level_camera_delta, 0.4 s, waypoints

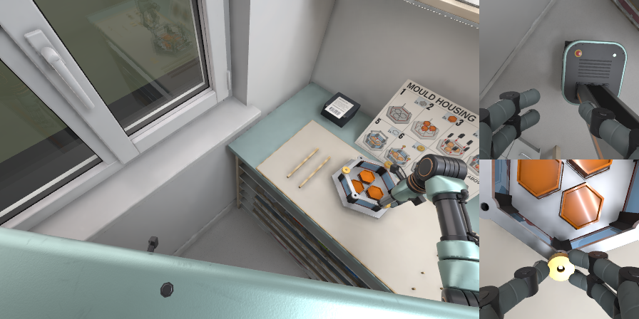R 488 722 265, 0 100 0, 94 0 33, 17, tips 0 -18 145, 12 17 146, -12 16 146. L -226 719 48, 0 100 0, 99 0 -15, 38, tips 0 28 146, 12 -27 147, -12 -27 147. Base. Camera 826, 0 86 52, 100 0 0

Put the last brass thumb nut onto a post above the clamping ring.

R500500501500604501486t500508497i500494498m500492497 L500500500500500500499t500500500i500500500m500500500 B500500499
